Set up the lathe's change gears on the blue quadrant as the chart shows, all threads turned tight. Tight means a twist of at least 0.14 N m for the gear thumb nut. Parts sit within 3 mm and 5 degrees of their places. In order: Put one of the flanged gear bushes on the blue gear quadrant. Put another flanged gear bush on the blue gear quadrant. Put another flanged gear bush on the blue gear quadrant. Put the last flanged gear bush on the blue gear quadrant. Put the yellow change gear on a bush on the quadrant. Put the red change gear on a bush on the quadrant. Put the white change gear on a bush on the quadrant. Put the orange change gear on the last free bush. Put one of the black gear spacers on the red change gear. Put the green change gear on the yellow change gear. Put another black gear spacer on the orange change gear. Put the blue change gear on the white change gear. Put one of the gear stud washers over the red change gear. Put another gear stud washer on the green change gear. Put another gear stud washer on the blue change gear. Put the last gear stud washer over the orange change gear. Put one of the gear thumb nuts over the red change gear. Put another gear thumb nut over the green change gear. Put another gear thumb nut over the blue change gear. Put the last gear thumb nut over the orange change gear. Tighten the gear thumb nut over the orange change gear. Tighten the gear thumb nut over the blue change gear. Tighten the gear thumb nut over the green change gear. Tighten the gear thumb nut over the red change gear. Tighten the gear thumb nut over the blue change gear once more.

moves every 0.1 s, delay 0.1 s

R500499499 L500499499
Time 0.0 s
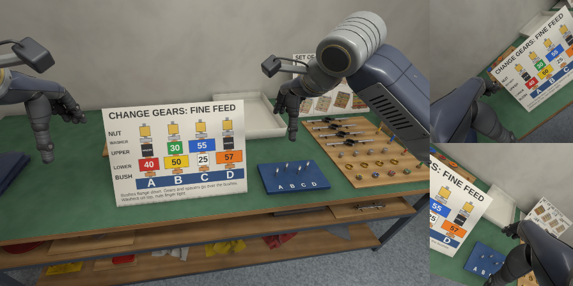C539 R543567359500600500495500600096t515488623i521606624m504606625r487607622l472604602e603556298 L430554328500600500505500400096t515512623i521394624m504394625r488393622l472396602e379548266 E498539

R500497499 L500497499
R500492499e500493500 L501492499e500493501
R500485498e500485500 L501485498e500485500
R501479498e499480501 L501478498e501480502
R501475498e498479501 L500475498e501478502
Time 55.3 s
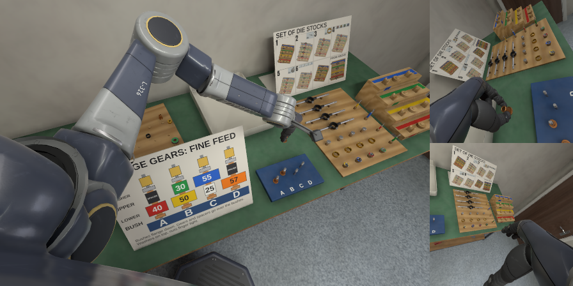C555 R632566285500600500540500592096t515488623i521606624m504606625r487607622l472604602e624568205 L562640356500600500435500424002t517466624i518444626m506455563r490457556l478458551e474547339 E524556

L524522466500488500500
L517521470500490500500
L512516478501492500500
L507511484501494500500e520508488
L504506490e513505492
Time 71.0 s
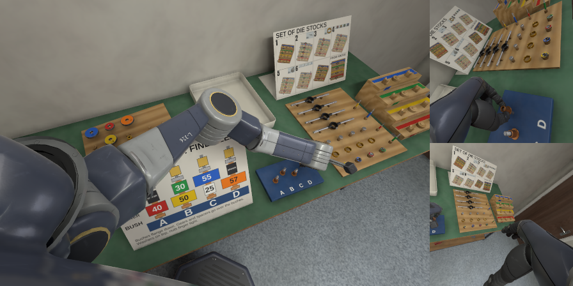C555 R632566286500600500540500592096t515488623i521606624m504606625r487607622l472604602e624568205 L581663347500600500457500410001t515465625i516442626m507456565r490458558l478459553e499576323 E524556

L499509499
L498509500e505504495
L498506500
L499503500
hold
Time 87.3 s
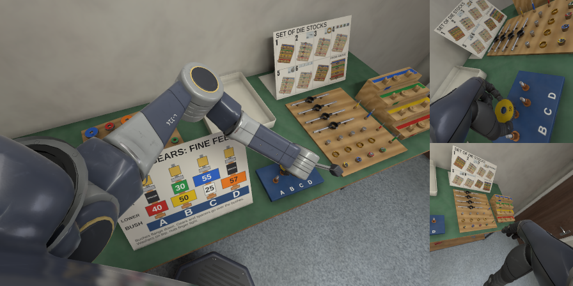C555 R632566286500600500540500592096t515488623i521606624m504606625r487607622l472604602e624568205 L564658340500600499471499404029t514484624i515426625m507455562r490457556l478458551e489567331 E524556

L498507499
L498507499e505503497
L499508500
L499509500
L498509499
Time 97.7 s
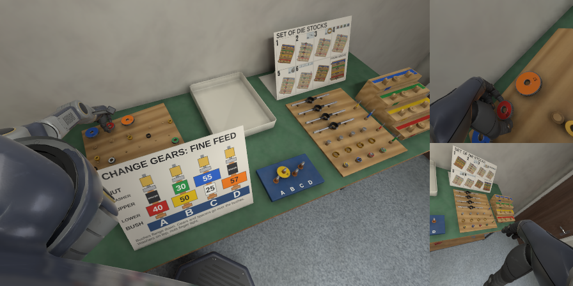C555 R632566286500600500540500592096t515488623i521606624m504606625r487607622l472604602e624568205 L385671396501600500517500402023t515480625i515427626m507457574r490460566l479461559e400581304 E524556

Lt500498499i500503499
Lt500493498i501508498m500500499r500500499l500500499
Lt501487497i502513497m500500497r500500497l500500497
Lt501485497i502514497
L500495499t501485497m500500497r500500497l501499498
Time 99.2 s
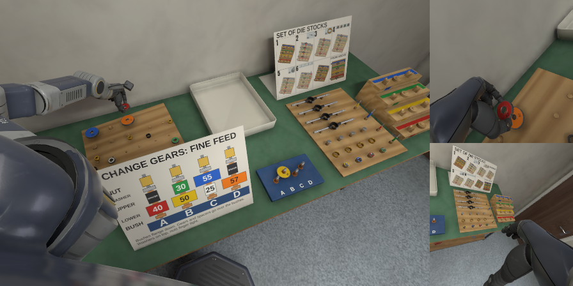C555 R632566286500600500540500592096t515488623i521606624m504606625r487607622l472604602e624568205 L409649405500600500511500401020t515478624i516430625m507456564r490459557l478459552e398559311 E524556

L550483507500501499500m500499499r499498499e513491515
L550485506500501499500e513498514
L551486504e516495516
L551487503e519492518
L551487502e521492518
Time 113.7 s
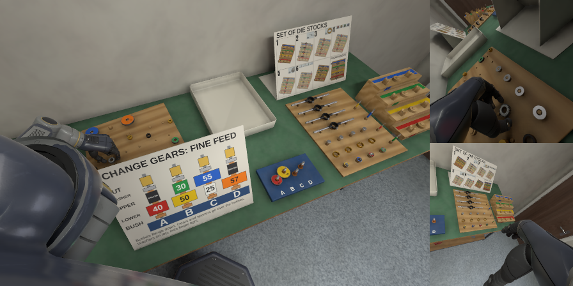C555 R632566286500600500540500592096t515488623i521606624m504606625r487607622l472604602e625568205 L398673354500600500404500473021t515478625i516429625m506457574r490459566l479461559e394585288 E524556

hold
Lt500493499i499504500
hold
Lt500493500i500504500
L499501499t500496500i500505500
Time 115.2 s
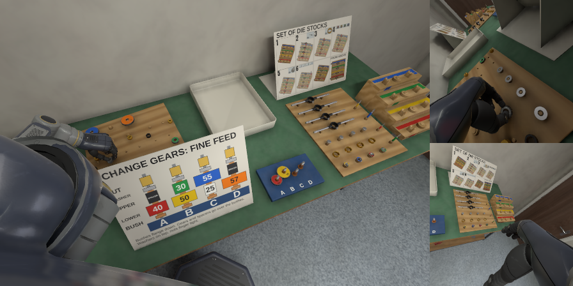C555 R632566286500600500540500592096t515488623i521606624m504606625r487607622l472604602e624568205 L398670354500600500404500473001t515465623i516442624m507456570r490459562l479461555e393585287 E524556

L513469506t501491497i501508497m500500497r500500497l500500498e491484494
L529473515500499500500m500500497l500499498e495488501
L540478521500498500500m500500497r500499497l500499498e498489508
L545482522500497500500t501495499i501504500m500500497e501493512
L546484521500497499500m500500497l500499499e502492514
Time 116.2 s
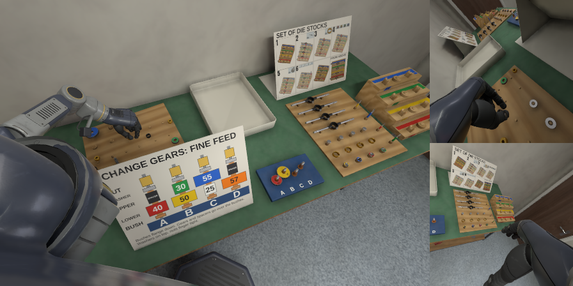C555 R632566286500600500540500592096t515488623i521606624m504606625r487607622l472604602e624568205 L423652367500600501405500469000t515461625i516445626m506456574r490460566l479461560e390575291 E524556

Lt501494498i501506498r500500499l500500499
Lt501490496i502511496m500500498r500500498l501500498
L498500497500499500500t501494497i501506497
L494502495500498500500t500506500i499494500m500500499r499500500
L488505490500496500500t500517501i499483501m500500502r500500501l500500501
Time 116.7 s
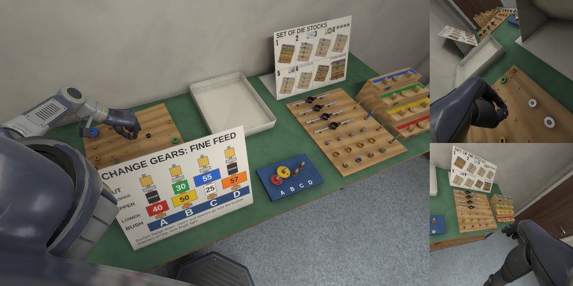C555 R632566286500600500540500592096t515488623i521606624m504606625r487607622l472604602e624568205 L423653367500600500405500468000t515459624i517448625m506456572r490460564l479461558e390575290 E524556

L482507486500496500500t500518501i499482501r500500502
L477509483500496500500i499487500
L473511480500495500500e496504481
L473512480500495500500e497503482
L475510483500496500500
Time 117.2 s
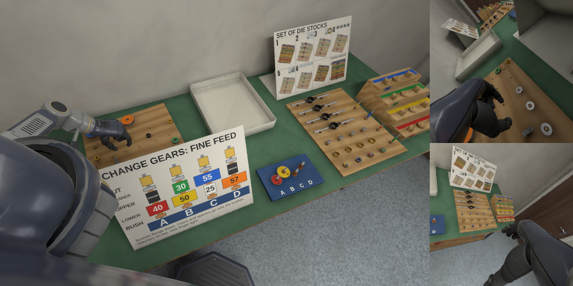C555 R632566286500600500540500592096t515488623i521606624m504606625r487607622l472604602e625568205 L411658358500600500408500460020t515477624i515429625m506456574r490460566l479461559e388577282 E524556

L481508486500496500500
L487505490500497500500
L493502494
L497500497
hold
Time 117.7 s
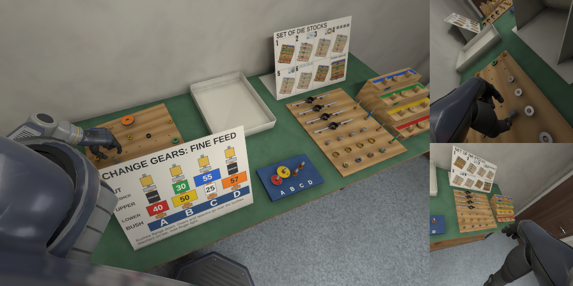C555 R632566286500600500540500592096t515488623i521606624m504606625r487607622l472604602e625569206 L404661353500600500410500455020t515478625i515429625m506456574r490460566l479461559e388579276 E524556

L500500500500499500500
hold
hold
L503503498
L506507498
L505511499
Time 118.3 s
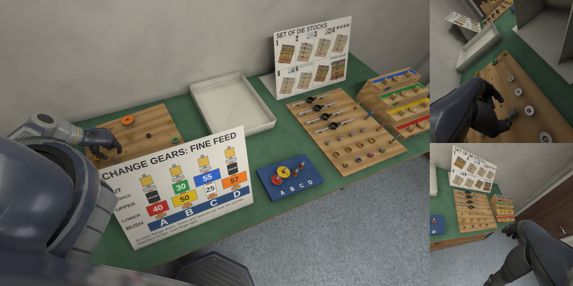C555 R632566286500600500540500592096t515488623i521606624m504606625r487607622l472604602e625569206 L404662353500600500411500455020t515478625i515429625m506456574r490460566l479461559e388580275 E524556

L504512501
L502512501
L501511500e502503506
L501508500e501501505
L500504500e501502503
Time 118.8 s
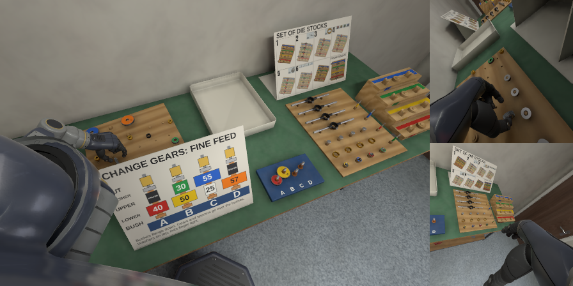C555 R632566286500600500540500592096t515488623i521606624m504606625r487607622l472604602e624569205 L406668354500600500411500455020t515478625i515429625m506456574r490460566l479461559e390583277 E524556

L502501500
L503500501
L504499501
L504498502
L503498502
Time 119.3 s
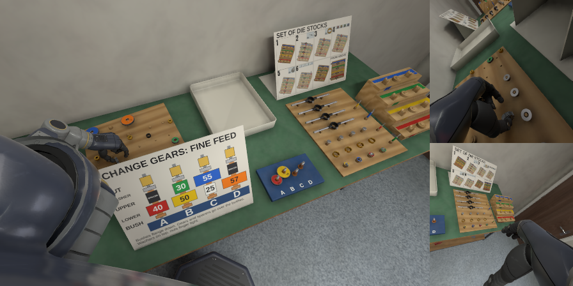C555 R632566286500600500540500592096t515488623i521606624m504606625r487607622l472604602e625568206 L407670355500600500411500455020t515478625i515429625m506456574r490460566l479461559e390584278 E524556

L503498502
L504498501
L504498501
L502498501
L501496500
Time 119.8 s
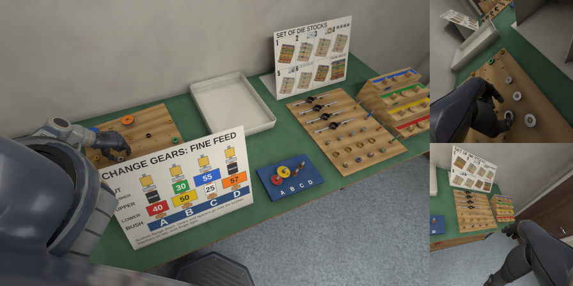C555 R632566286500600500540500592096t515488623i521606624m504606625r487607622l472604602e625568206 L409669356500600500411500455020t515478625i515429625m506456574r490460566l479461559e390583279 E524556

L499492498
L497488497
L496485497
L497482497
L498483497e495489497
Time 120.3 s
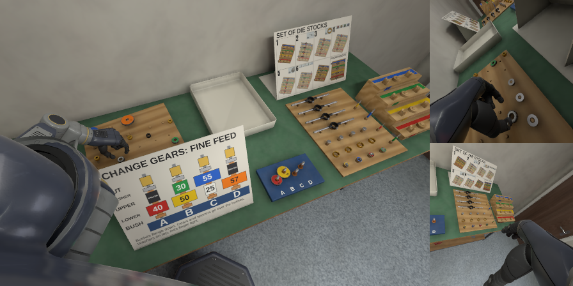C555 R632566286500600500540500592096t515488623i521606624m504606625r487607622l472604602e625568205 L409664356500600500411500455020t515478625i515429625m506456574r490460566l479461559e389581278 E524556

L499487498e496489499
L500493499e498494501
Le499498502
hold
hold
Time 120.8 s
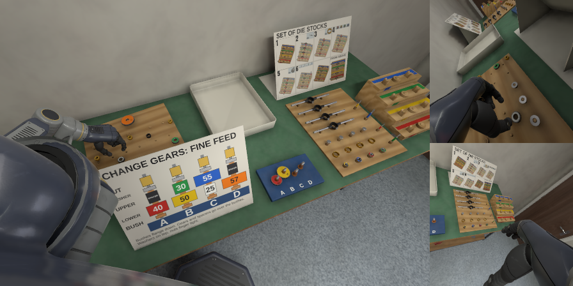C555 R632566286500600500540500592096t515488623i521606624m504606625r487607622l472604602e624569206 L408659355500600500411500455020t515478625i515429625m506456574r490460566l479461559e387577277 E524556

hold
Lt500504501i500495501
Lt499514502i499484502
Lt500525500i500473500
Lt500528497i500474497
Lt501521497i501483497
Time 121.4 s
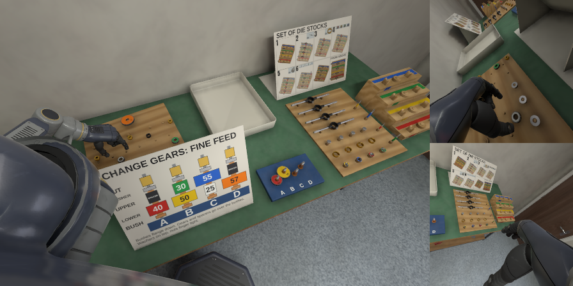C555 R632566286500600500540500592096t515488623i521606624m504606625r487607622l472604602e625568206 L408659355500600500411500455043t514492626i515411627m506456574r490460566l479461559e387577277 E524556

hold
Li500498499
hold
hold
hold
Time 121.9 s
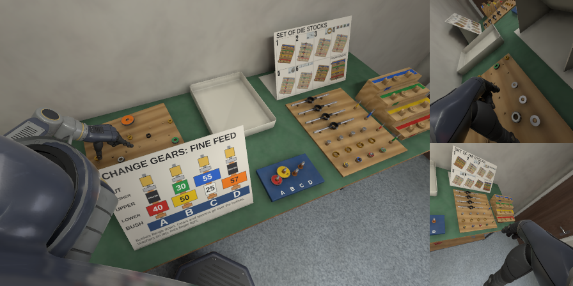C555 R632566286500600500540500592096t515488623i521606624m504606625r487607622l472604602e625568206 L408659355500600500411500455071t516512623i515398625m506456574r490460566l479461559e387577277 E524556

hold
hold
L498503499501506501500t500487501i500507500
L497507498503513501500t500483500i500511500
L497512498504516501500t500485497i500510499
L498515499504517501500t500489492i500511489
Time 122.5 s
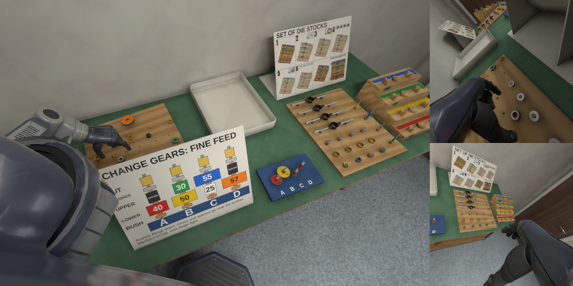C555 R632566286500600500540500592096t515488623i521606624m504606625r487607622l472604602e624568206 L407661355499600503406501466051t516498624i515408625m506456574r490460566l479461559e388578278 E524556

L499514499504516501500t500488484i501512482
L500512498504513501500t500489486i501510485
L500507498502508501500t500489491i501509493
Lt499499500i499501500r500500499
Lt500497500i500503500r499500500
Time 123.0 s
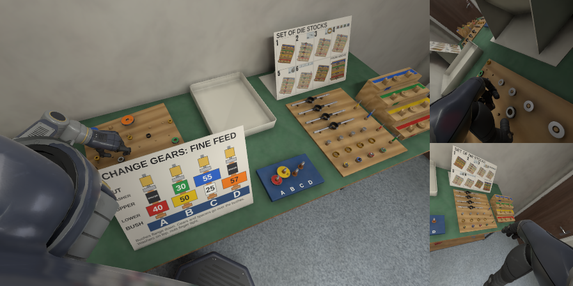C555 R632566286500600500540500592096t515488623i521606624m504606625r487607622l472604602e625568205 L407667355499600509401500488025t516480607i516426608m506456574r490460566l479461559e391583283 E524556

Lt500499499i500502499r500500499
Lt501495497i501506497m500500497r500500498l500500498
Lt500501499i500501499m500501500r500500501l500500501
Lt500499500i500503500m500500499r500499500l501500500
Li500499501m500500501r500500501l500500501
Li500502500
Lt501500500i500499501
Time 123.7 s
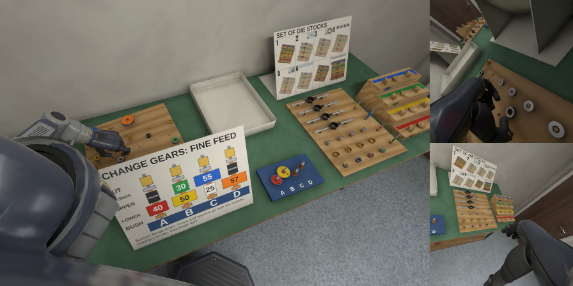C555 R632566286500600500540500592096t515488623i521606624m504606625r487607622l472604602e625568205 L407667355499600509401500488020t516478606i517430607m506456573r490460566l479461559e391583284 E524556

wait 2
L499506500i500499500
L499513501
L500516501
L500515500
L500513500e505505507
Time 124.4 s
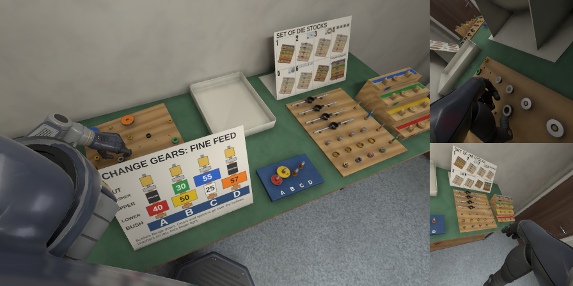C555 R632566286500600500540500592096t515488623i521606624m504606625r487607622l472604602e625568206 L407672356499600508401500488021t517478606i517428608m506456574r490460566l478461559e393586286 E524556

L499511500e504503506
L500508500e504503505
L500505499
hold
hold
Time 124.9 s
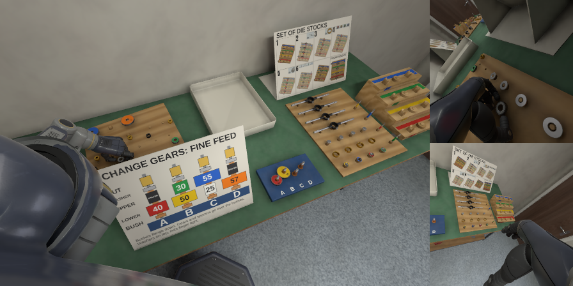C555 R632566286500600500540500592096t515488623i521606624m504606625r487607622l472604602e624568205 L407677356499600509401500488021t517478606i517428608m506456574r490460566l478461559e395588289 E524556

hold
Lt500495500i500505500
hold
Li500505500
Li500505500
Lt501499500i501505500
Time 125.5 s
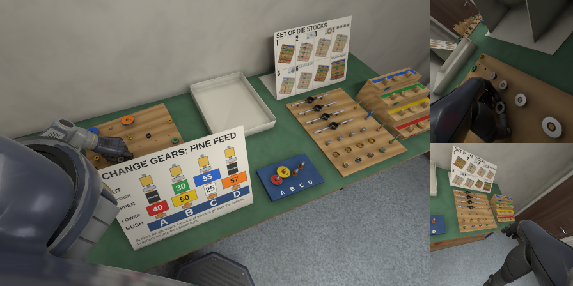C555 R632566286500600500540500592096t515488623i521606624m504606625r487607622l472604602e624568205 L407677356499600509401500488013t517473606i517434608m506456574r490460566l478461559e395588289 E524556

Lt501498500i501505500
Lt500501500i500501500
Lt500499499i500502499r500500499
Lt500496498i501504498m500500497r500500497l501500497
L500500500t500494498i501505497
L500496500m500500497r500500497
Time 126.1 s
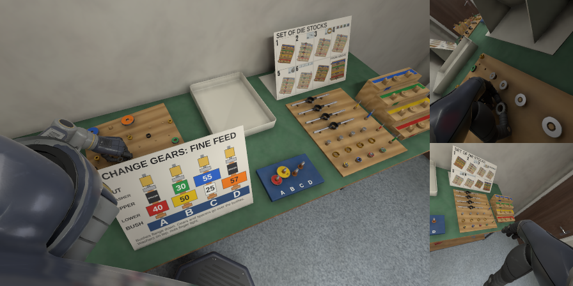C555 R632566286500600500540500592096t515488623i521606624m504606625r487607622l472604602e624568205 L407677356499600509401500488011t518472606i518437608m506456573r490460565l479461559e395588289 E524556

L500489499t500494498i501507497m500500497r500500497l501500498
L500480499m500500497l501499498
L502470499m500500497r500500497l500500498
L512466504500499500500m500500497l500500498e489482492
L527468511500496500500m500500497r500499497l500500498e491482498
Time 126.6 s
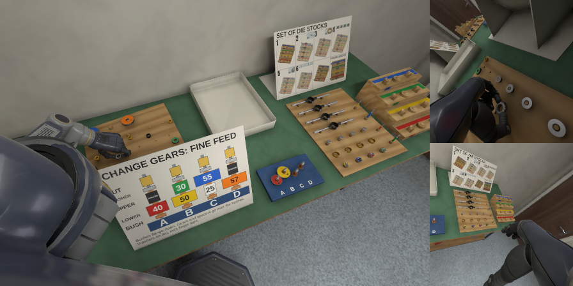C555 R632566286500600500540500592096t515488623i521606624m504606625r487607622l472604602e625568205 L407669356499600509401500488009t517471606i518437608m506456568r490460560l479460555e392584285 E524556

L540472515500495499500e495486504
L545476516500495499500m501499498l500499498e498489508
L546478517500494499500e500490513
L547480516499494499500m500499498r500499499l500499499
L547480515499494499500
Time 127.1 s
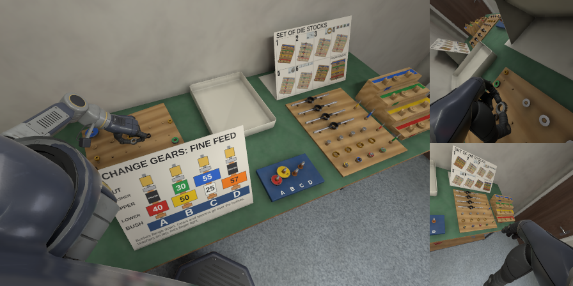C555 R632566286500600500540500592096t515488623i521606624m504606625r487607622l472604602e624568205 L427655364499600508402500479010t517471606i518437608m507455564r490459557l479460552e390576288 E524556

L548481515500494499500
L548482514500494499500r499499499l500499499e507486525
L549483513499493499500
L549483512499493499500
L550484511499493499500
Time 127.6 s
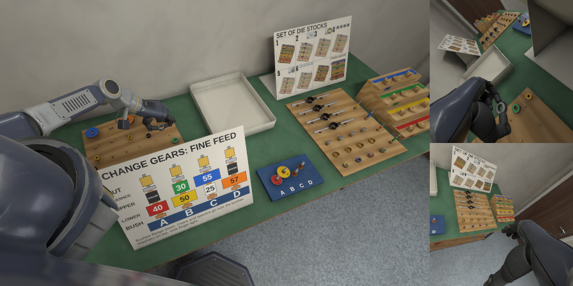C555 R632566286500600500540500592096t515488623i521606624m504606625r487607622l472604602e624568205 L454645373499600506405501468010t517471606i518437608m506455563r490458556l478458551e393570301 E524556

L550485511499492499500e519482533
L550486510499492499500e523477535
L550486508499492500500
L551487507499492500500
L552488505499492499500e536478532
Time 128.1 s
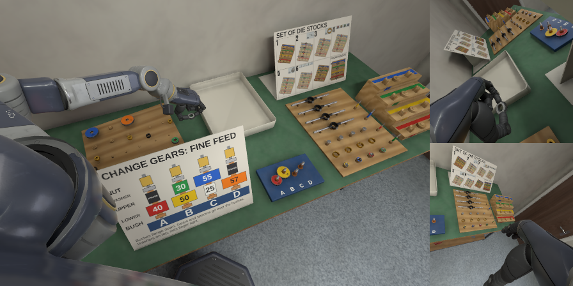C555 R632566286500600500540500592096t515488623i521606624m504606625r487607622l472604602e624568205 L481637379499600503411500455010t517471606i518437608m506455563r490458556l478458551e404559318 E524556

L552489503499491499500e540476530
L551491501499490499500e544475527
L552493499499490500500e549476524
L552494496500490500500
L552496493500489500500
